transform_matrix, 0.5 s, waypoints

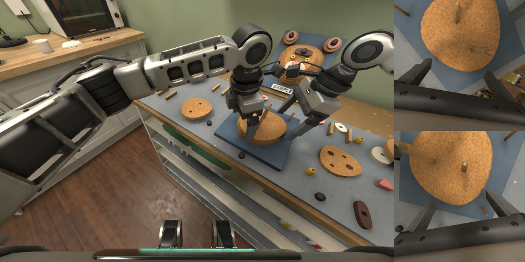R 400 -275 58, 4 21 -98, 98 -20 0, 105. L 398 -139 62, 2 -20 -98, -99 -12 0, 110. Base. Head 0 50. Camera 117 0 352, 64 0 -77, 0 -100 0
right matrix: 0.197 0.980 0.042 0.400 0.957 -0.201 0.209 -0.275 0.213 0.000 -0.977 0.058; gripper: 0.105
left matrix: 0.117 -0.993 0.022 0.398 -0.972 -0.119 -0.201 -0.139 0.202 0.002 -0.979 0.062; gripper: 0.110
base: 0.000 0.000 0.000
head: 0.001 0.872

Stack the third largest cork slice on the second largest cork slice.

right matrix: 0.195 0.980 0.042 0.400 0.957 -0.199 0.210 -0.275 0.214 -0.001 -0.977 0.094
left matrix: 0.116 -0.993 0.021 0.398 -0.972 -0.118 -0.202 -0.138 0.203 0.003 -0.979 0.135
